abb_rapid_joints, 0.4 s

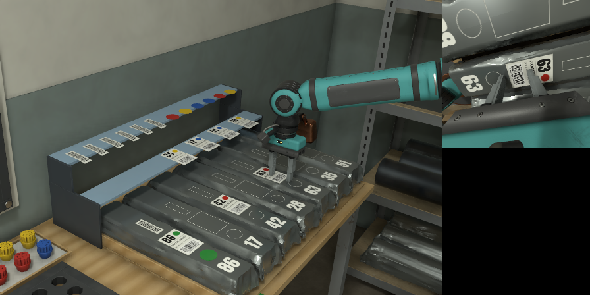R joints 0 6 100 1 75 107, 705 1 83, -2 1 -100, 95 -30 -3, 46. Camera 509 1312 782, 25 -87 -43, -95 -30 5
MoveAbsJ [0.2,6.0,100.3,0.7,74.8,107.3], vmax, fine, tool0;
g_MoveTo 46.0;

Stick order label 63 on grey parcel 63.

MoveAbsJ [-1.0,4.7,100.3,-1.0,71.0,108.9], vmax, fine, tool0;
g_MoveTo 45.8;
